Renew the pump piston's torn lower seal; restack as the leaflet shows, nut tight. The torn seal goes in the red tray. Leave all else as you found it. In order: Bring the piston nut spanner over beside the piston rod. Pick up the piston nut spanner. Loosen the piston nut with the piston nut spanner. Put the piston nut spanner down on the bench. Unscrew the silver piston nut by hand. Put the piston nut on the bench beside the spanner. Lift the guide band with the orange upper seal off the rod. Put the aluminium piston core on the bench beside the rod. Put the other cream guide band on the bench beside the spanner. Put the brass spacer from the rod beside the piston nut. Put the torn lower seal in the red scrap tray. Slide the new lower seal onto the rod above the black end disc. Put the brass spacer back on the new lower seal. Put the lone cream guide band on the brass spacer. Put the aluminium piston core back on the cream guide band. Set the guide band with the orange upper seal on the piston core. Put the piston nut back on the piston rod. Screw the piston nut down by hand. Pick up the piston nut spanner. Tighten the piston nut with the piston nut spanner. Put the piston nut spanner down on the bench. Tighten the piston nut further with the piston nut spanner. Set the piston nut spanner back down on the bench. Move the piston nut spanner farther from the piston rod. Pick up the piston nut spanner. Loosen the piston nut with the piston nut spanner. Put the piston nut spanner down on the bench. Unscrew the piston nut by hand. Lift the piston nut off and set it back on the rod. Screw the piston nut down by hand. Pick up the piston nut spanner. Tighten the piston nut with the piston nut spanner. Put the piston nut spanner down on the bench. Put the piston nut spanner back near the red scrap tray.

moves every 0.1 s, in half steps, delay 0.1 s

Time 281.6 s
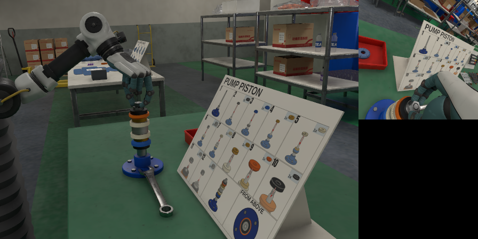C517 R470551469500600500595500467016t515530624i523560625m506563625r490543556l478541551e380543463

R498496501500404500500i500503500
R497496499502390499500
R497496499502390499500i500501500r500499501l500499501
R498496501502390499500t500499500i500502500r500499502l500499504
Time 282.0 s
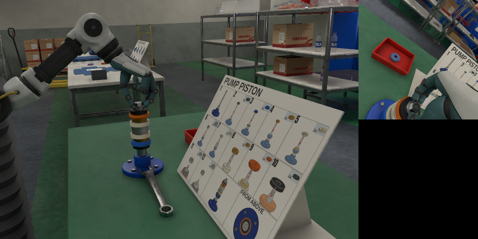C517 R470551469500600499593500537022t515528624i523564625m506567625r490543556l478541551e383544439

R497496503500392500500
R497496503501388502500r500497503l501499504
R499496503503382501500i500501500r500498506l501499504
R500496500503378501500t500505500i501497500m500495500r500499508l501499504
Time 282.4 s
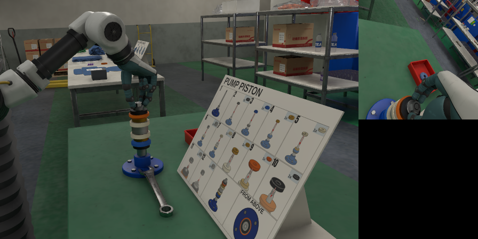C517 R470552469500600499542501591024t515527624i523566625m506567625r490540561l479539557e394535423

R500496500503376501500
R499494503503406501500i500497500m500496500
R497494503502460499500t500506498m500496498
R496496501500524500500t500507498i499498499r500500498l500500499
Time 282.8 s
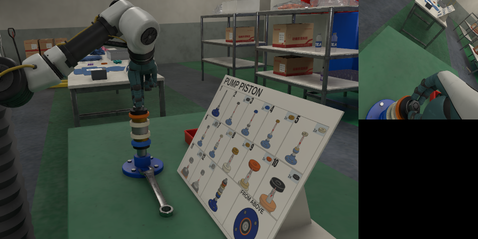C517 R471551469500600500483500599017t516530624i524563625m506562626r490540566l479539559e404528428

R496496500500578500500t500510497i499497499m500495498r500500497l500500498
R496496500500612500500t501510497i500497499r500500497l500500498
R496496501499624498500t503511498m499493498r500500497l500501498
R497496503499624498500t504511497i500496499m499492497l500501498
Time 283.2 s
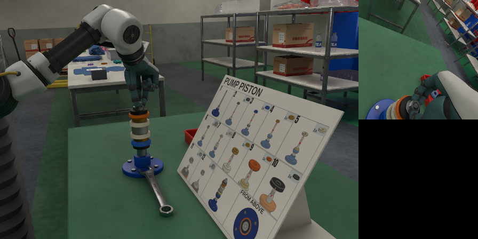C517 R470551469500600500534500594015t514532624i524561624m507563626r490540563l479539557e397532422

R498496505499618498500t504512497i499496499m499491496r500501498
R498496505500612500500t504514496i499495499m500491496r500501498l501500498
R498496505500610500500t504515495i499495499m500490496r500501498
R498496505500610500500t505517494i499495498r500501498l500501498
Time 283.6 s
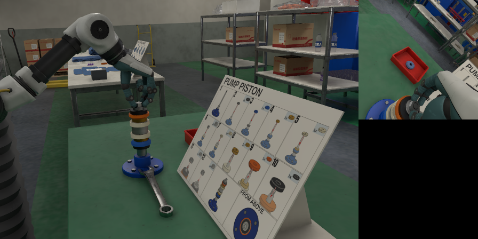C517 R470551469500600501594500535014t514532624i524560624m506562625r490541560l479540555e383544439

R498496505497614499500t505518494i499494498r500501498l500501498
R498496505497616499500t505515496i499496499m500491497
R498496505497578499500t502506499i500498500m500496499l500499500
R500496504498522501500t500499500i500501500m500501500r500499501l500499501
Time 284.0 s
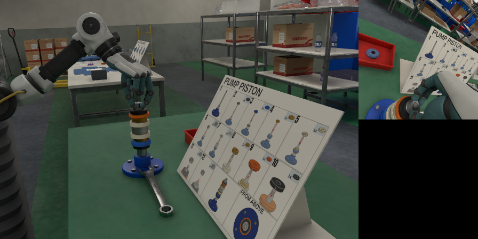C517 R470551469500600500596500471014t514532624i523561625m506563626r490542558l479541553e380544459

R501496502498460501500t500497500i500502500m500502499
R501496502500418500500t501496500i500504500m500504499
R500496500500394500500i500502500
R498496501500390500500
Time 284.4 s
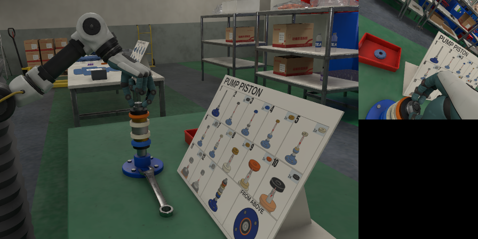C517 R471551469500600499599500510022t514528624i524564625m506566625r490541559l478540554e381545449

R496496501500390500500
R496496501503390501500i500501500r500500501l501500501
R496496501503390501500r500500502l501500502
R499496503503386501500i500502500r500500504l500500503
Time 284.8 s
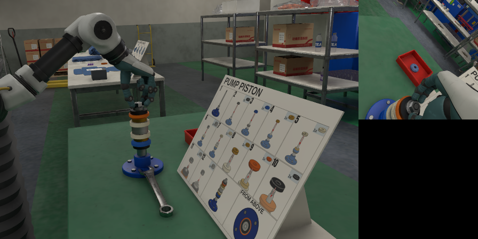C517 R470551469500600499574501568023t514527624i524564625m506567625r490541560l479540554e386541431

R499496503502380499500t501505500i500497501m500495500r500499506l500499505
R501496502503378501500i500497501
R499494503503384501500i500496500m500495500
Rt501507498m500498499r499500499l500500499
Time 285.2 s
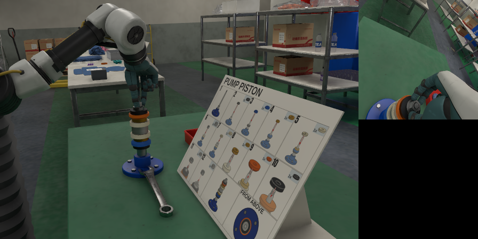C517 R470551469500600500503500600018t515530625i524563626m506563626r491540566l479539559e399531424

R497496503500488500500r499501498
R497498499499554498500t501511497i499496499m500496498r500500497l500501498
R496496500499598498500t501511497m500495498r500500497l501500497
R496496501500622500500t501512497i499495498m500494498r500500497l501501497
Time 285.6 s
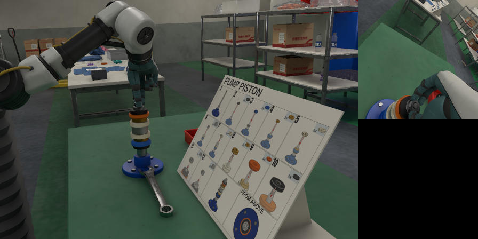C517 R471551469500600500504500600016t514531624i524561625m506563625r490540564l478540558e403529426

R497498503500624500500t503513496m499492497r500500497
R499498503499622498500t504514496i499495498r500501497l500501498
R499496503499618498500t505515496m499491497l500500498
R499496503499612498500t505516495i499494498m500491496r500501498l500500498
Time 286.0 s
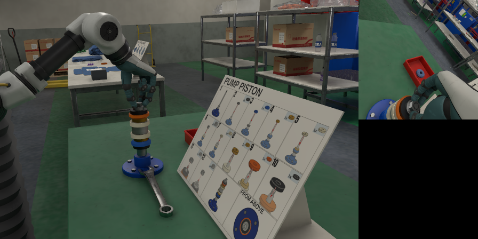C517 R470551469500600500575500566015t513531624i523560625m506563625r490541560l479540554e389538426

R499496503499610498500
R500496504498612501500r500501498l500501498
R500496504498616501500r500501498
R500496504498604501500i499495499
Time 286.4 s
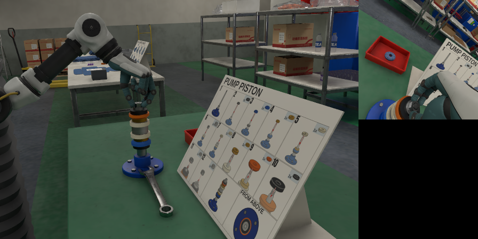C517 R470551469500600501600500499015t513531624i524560624m506562625r490542558l478541552e381545449

R500494504497564499500r499501498l500501499
hold
hold
Rt506515496i499496499
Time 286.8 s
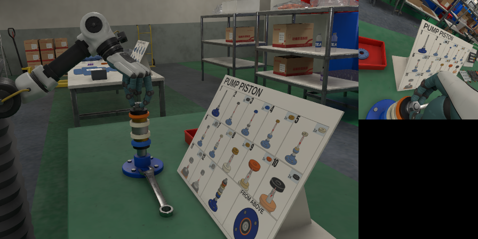C517 R470551469500600500593500463015t513531624i523560625m506563625r490543556l478542551e380543463

R499496503
Rm500492497
R499496503500502500500t505514496i499497499
R499496503500500500500t503510497m500494497
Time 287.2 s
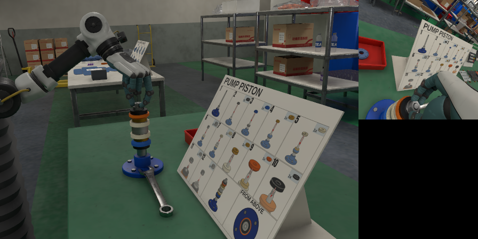C517 R470551469500600500593500463015t514531624i523560625m506563626r489543556l478542551e380543463

R501496502500492500500t501503499i500499500m500498499
R501496502500476500500t500499500i500501500m500501500
R499496503500444500500t500497500i500503500m500504500
R499496503500412500500t500497500i500504500m500505500
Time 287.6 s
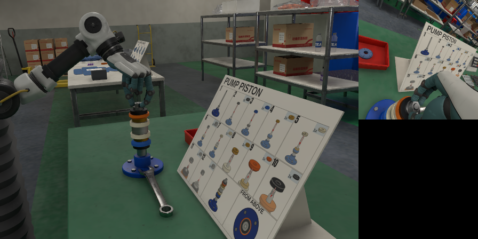C517 R470551469500600500596500472018t514529625i523561625m506563625r489543556l478542551e380544462

R499496498500394500500m500503500
R497496499500390500500i500503500r500499502l500499501
R498496501502390499500r500498506l501497503
R497496503502390499500i500502500r500500505l501498506
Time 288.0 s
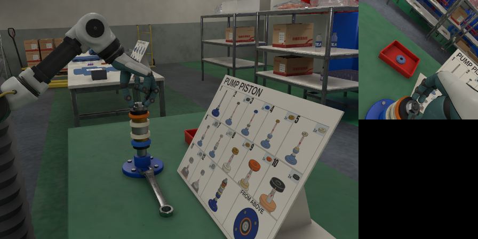C517 R471551469500600499592500540024t514527624i523565625m506567625r490542557l478541551e383544442

R496496501503388501500t501500500r500499503l501499504
R496496501501384502500r500500502
R498496501501378502500t500506500i500496500m500495500r500499505l501499504
R501496502503376501500
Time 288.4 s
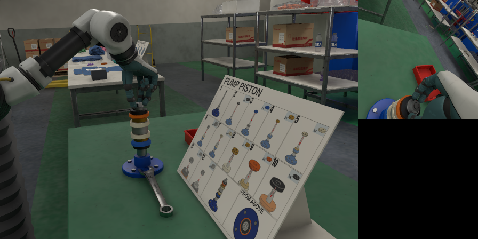C517 R470551469500600499539501592025t515527624i523566625m506567625r490541562l478539556e393535423

R499496503503390501500t500505500i500496500m500495500
R499494503503440501500t501507498i500498499m500497498l500501500
R497496503502504499500t501508497i500498499m500497498r500500498l500501498
R498496501499566498500t500512496i500496499m500495498r500500497l500500497
